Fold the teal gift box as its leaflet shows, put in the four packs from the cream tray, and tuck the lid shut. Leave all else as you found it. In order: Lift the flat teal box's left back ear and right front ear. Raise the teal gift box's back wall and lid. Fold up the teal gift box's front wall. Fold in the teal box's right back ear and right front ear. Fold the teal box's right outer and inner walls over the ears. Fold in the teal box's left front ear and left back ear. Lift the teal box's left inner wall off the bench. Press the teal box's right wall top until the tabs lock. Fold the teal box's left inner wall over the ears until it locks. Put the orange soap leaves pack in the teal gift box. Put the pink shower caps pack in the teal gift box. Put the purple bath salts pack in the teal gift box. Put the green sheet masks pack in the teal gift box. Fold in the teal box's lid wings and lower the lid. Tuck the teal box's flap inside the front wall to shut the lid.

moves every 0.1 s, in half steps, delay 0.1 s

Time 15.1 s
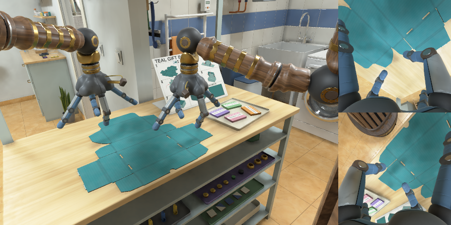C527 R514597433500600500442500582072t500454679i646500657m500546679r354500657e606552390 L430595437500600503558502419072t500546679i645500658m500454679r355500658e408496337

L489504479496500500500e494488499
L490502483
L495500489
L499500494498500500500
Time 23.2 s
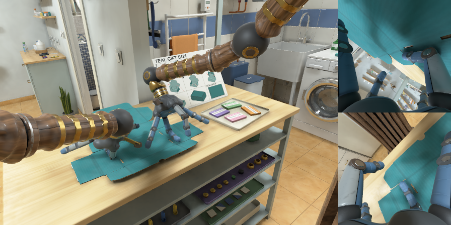C527 R507618436540571443459570558067t500448679i646500658m500534674r354500658e562528428 L429617434454559566534580451074t500542676i646500658m500448679r354500658e425528302

Rm500541505 Lt500527503
Rm500544505 Lt500528504
Rm500547505 Lt500530504
Rm500549505 Lt500531504
Rm500552504 Lt500533505
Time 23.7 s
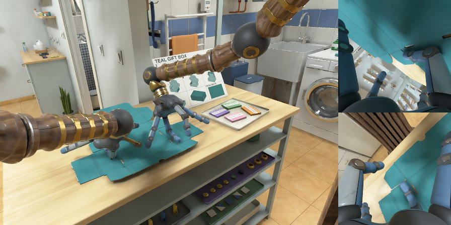C527 R507618435540571442459570558070t500448679i646500658m500537675r354500658e562528428 L428616435454559566534581452076t500544675i645500658m500448679r355500658e425528303

Rm500554503 Lt500534505
Rm500555501 Lt500536505
Rm500556500 Lt500537505
Rm500556500 Lt500539504
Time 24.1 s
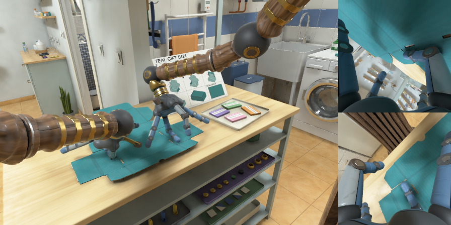C527 R507617435540572443459570558074t500448679i646500658m500541677r354500658e562528428 L428616434453558567533581452077t500545676i645500658m500448679r355500658e425528302

Lt500540504
Rm500555500 Lt500542504
Lt500543504
Rm500556500 Lt500544504
Lt500545504
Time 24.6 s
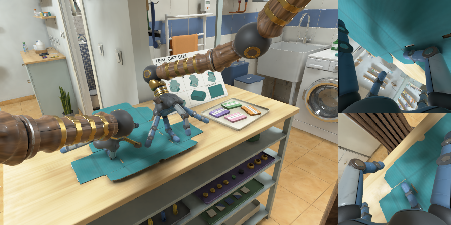C527 R507617436539572443458569559077t500448679i646500658m500544678r354500658e563528428 L428616434453557567533582453078t500546676i645500658m500448679r355500658e425529302

hold
Lt500545503
R504518498495500495500 L503522496498500500500t500546503
R505512495498500498500 L502518496496500498500
R507500495504500503500e530512498 L497508494491500495500
R509486495511500507500e555516501 L491498493485500490500
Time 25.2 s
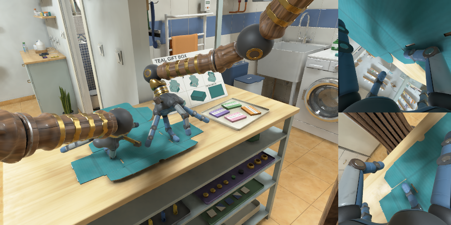C527 R507617435538574445457567561081t500448679i646500658m500548678r354500658e565529428 L428615435454560566534580451080t500548677i645500658m500448679r355500658e425528303

R509474491518498512500m500548499e569518502 L485488492480500488500
R508470487520498516500m500538498e572518497 L481482492478500487500
R503470488522494517500m500522498e561508503 L477478491476500485500t500528501
R496474486522490517500m500493501e550498510 L472476489474500485500t500517501
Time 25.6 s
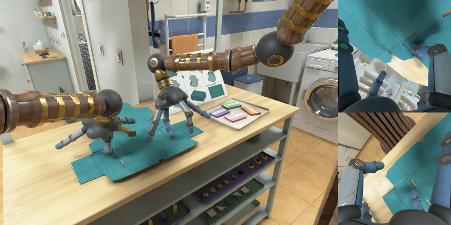C527 R508611435530586459450551570126t500448679i646500658m500594679r354500658e581535427 L425611434461573556542569441106t500574681i645500658m500448679r355500658e416520305

R490478487523486519500m500465502e543486523 L464478488474500485500t500503501
R489482489523484521500m500462500e540478531 L454478487474500485500t500480500
R489486491523482521500m500472498e537484522 L450480484474500485500t500471498
R489488491523482521500e533496504 L450480484474500485500t500475497
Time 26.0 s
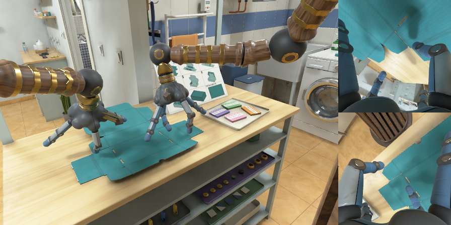C527 R504607433519596479435528571094t500448679i646500658m500561680r354500658e593533431 L416607431470586541549551429104t500572681i645500658m500448679r355500658e407507311

R489488491523482521500e532502496 L448482484474498483500t500486498
R489488491525484521500m500498500e532502496 L448482484474498483500
R489488491525484521500e532500498 L448484484472500485500
R487488494525482521500e532498500 L448484486472500485500t500499500
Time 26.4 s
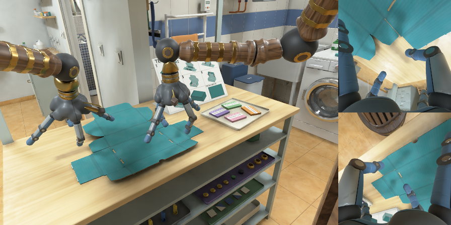C527 R501604432505600499424504564086t500448679i646500658m500553679r354500658e601533431 L405604427480595523554530422085t500553679i645500658m500448679r355500658e400494317

R489488493525482523500e532496502 L446484486474498485500
R491488493523484521500 L452486486476498485500
R495492495514490512500 L473490491485500490500
hold
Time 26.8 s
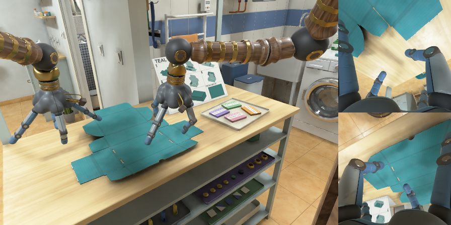C527 R498601432489598516417481553085t500448679i646500658m500553679r354500658e609532431 L394602424491599505557510418084t500552679i645500658m500448679r355500658e399487324

L500498498
hold
hold
R502500500
R502502502
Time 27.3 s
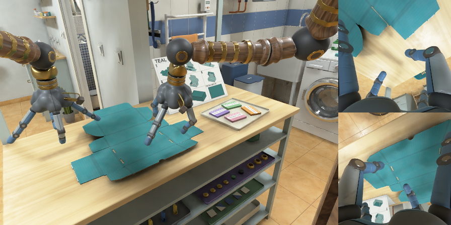C527 R497601432488598517417481552085t500448679i646500658m500553679r354500658e610532431 L394602423491600504557508418084t500552679i645500658m500448679r355500658e399486325

R502504504
hold
hold
Rt500505500i504500496m500495500r496500496
Rt500508503i503500497m500494502r497500497
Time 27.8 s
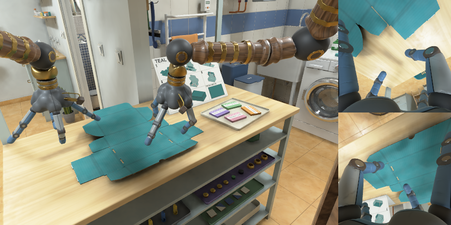C527 R497602432488598517417481552085t500448679i646500658m500553679r354500658e610532431 L394602423491600504557509418084t500552679i645500658m500448679r355500658e399486325

Rt500508503i488500510m500494502r512500510
Rt500511501i489500510m500494502r511500510
Rt500515498i488500509m500493501r512500509
Ri488500509m500492500r512500509
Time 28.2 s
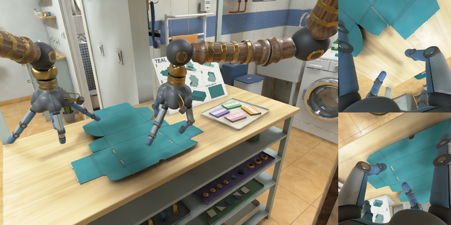C527 R497602432488598517417481552068t500458681i638500665m500546681r362500665e610532431 L394602423491600504557509418084t500552679i645500658m500448679r355500658e399486325

Ri487500508m500491499r513500508
Rt500502499i487500508m500490498r513500508
Ri487500507m500491498r513500507
Ri486500507r514500507
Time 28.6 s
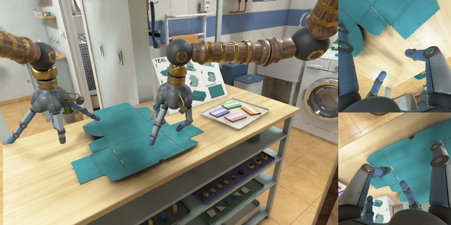C527 R497602432488598517417481552046t500470679i623500674m500536680r377500674e610532431 L394602423491600504557509418084t500552679i645500658m500448679r355500658e399486325

Ri486500506r514500506
Ri486500505r514500505
Ri486500505r514500505
Ri486500504r514500504
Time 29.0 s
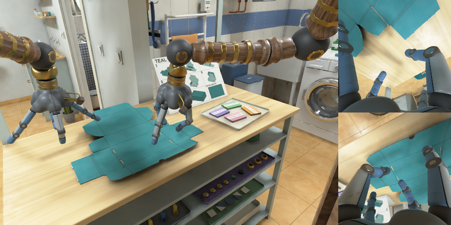C527 R497602432488598517417481552040t500470679i604500683m500530679r396500683e610532431 L394602423491600504557509418084t500552679i645500658m500448679r355500658e399487325

R502498498i485500504r515500504
Ri485500503r515500503
Ri485500502r515500502
Ri485500502r515500502
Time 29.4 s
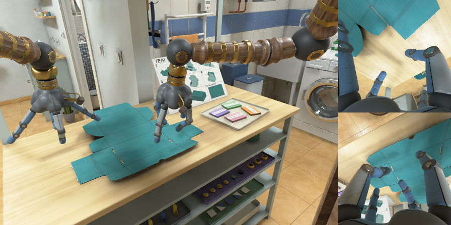C527 R497602432488598517417481552040t500470679i585500688m500530679r415500688e610532431 L394602423491600504557509418084t500552679i645500658m500448679r355500658e399487325

Ri485500501r515500501
Ri485500501r515500501
R485502492508494503500i485500500r515500500 L488504503500498502500t500494500m500506500
R451510482521480504500i485500499r515500499 L461516511499498506500t500489500m500511500
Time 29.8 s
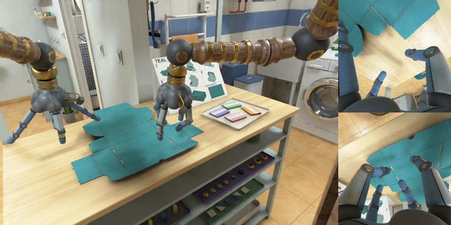C527 R497602432488598517417481552040t500470679i569500689m500530679r431500689e610532431 L394602423491600504557509418084t500552679i645500658m500448679r355500658e399487325

R428518473529470505500i485500499r515500499 L442526517499500508500t500488500m500512500
R422520471531466506500i485500498r515500498 L436530518499500508500t500489500m500512500
R428520471531468508500i487500498r513500498 L438528518499500510500t500494498i499500500m500508497r501500500e526512551
R438520473531472510500i491500498r509500498 L438526518499500512500t500499500i501500499m500502500r499500499e531510555
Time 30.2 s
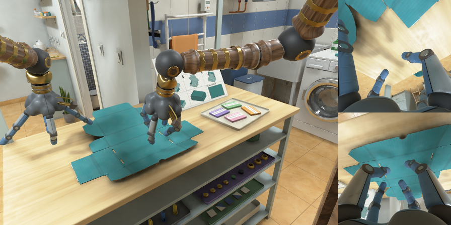C527 R483605428481593532409471531040t500470679i550500688m500530679r450500688e598532432 L382607427487599503557510418058t500539679i645500658m500461679r355500658e403489332

R457524479532478512500t500502499i494500498r506500498 L444524517499500510500t500498499m500503499
R482530486530488516500t500504498i495500498r505500498 L453524514499500508500t500490497i501500499m500513496r499500499
R499534488528494519500t500502499i496500498r504500498 L469522512501500508500t500499501i503500497m500500501r497500497
R505534491525498519500t500498501i496500498r504500498e500516482 L487522506t500499500i502500498m500503499r498500498
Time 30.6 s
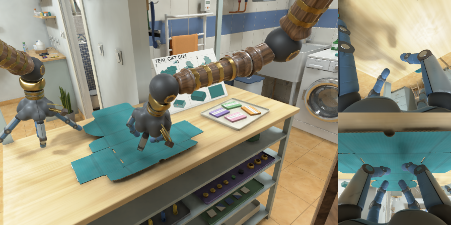C527 R472611425468582548409459508038t500472678i540500685m500530679r460500685e590533430 L369614431481598502556512418045t500533677i643500660m500468677r357500660e409492342

R505532493520500516500i496500498r504500498 L500522502t500504502i505500496m500494503r495500496
R505530495513500510500i496500498r504500498 L504522500
R503526496509500507500i496500498r504500498 L506522501i503500497r497500497
R504524498507500505500i497500498r504500498 L506522501
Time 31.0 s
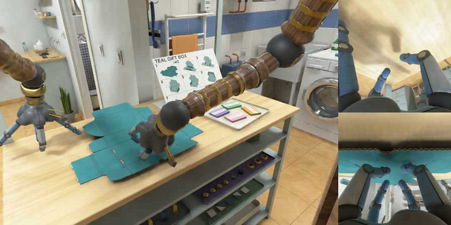C527 R473618423459569559414449500040t500470679i535500683m500530679r465500683e590536426 L367619432479598502556514418048t500534678i645500658m500466679r355500658e414496346

R504518500i497500498r503500498 L506516499
R504510502i500497498r503500498
Rt500497502i503493499r502500498
R502508500t500494504i504491499 L502498500
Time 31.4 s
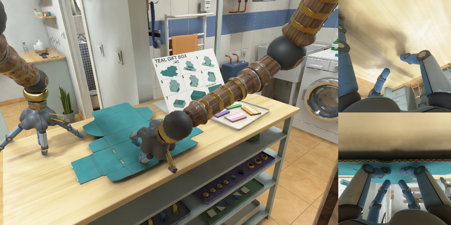C527 R473621423457567561415447499037t500473677i528504679m500530679r469500680e589537424 L367623432479598502556514418049t500534679i646500657m500465679r354500657e417498349

Rt500491505i506491500
Rt500489505i508491502
R504508500t500486505i509490504
Rt500485505i507491503
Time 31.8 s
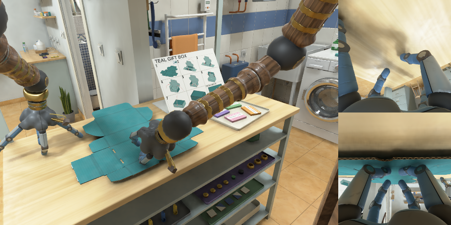C527 R472621423458567561415447499037t500473678i528501676m500530679r470500679e589537424 L367623432479598502556514418049t500534679i646500657m500465679r354500657e417499349

L504496500
hold
L504496498
hold
hold
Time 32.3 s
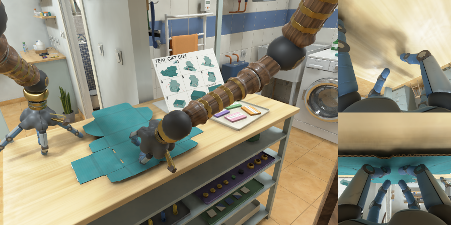C527 R472620423458567561415447499039t500471679i529499678m500530679r470500679e589537424 L367623432479598502556514418049t500534679i646500657m500465679r354500657e417499349

L517496508
L532496516
L536496518502500498500
L532496514505502491500e505498505
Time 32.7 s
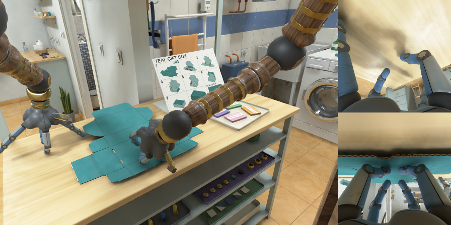C527 R472620423458567561415447499039t500471679i529499678m500530679r470500679e589537424 L370623434479598502556514418049t500534679i646500657m500465679r354500657e418499349

L527496507510502483500
L524494501515504478500
L528496497519506475500i503501497
L534496496517506476500i505501496
